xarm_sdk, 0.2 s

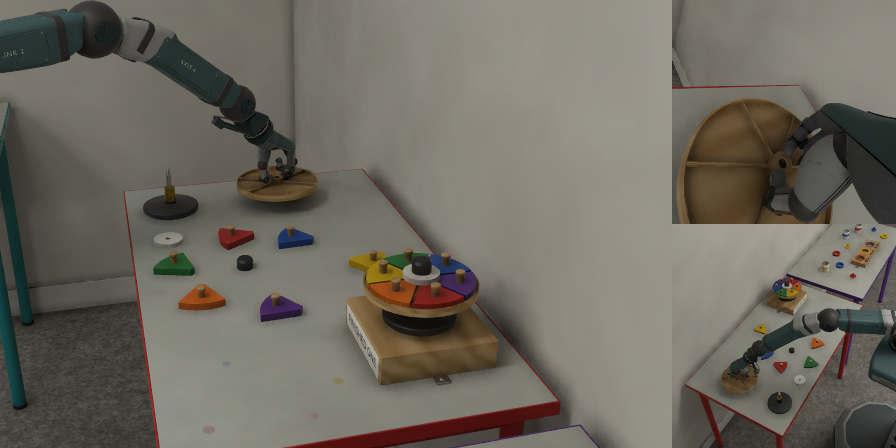R 697 406 47, 0 0 -100, 85 52 0, 11, tips 17 28 107, 18 64 108, 6 44 66. Base. Camera 470 -1396 761, 18 89 -41, 98 -19 0
arm.set_servo_cartesian([697.2, 406.1, 46.7, 179.8, 0.1, 121.5])
arm.set_gripper_position(95)
arm.move_thumb(17.3, 28.1, 106.9)
arm.move_index(18.3, 63.6, 108.5)
arm.move_middle(6.0, 43.9, 65.5)
base.move(0.0, 0.0, 0.0)

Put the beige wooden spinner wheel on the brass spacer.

arm.set_servo_cartesian([668.7, 405.5, 74.9, 180.0, 0.0, 122.7])
arm.set_gripper_position(0)
arm.move_thumb(17.4, 33.6, 103.7)
arm.move_index(19.8, 53.4, 103.9)
arm.move_middle(6.0, 44.0, 63.0)
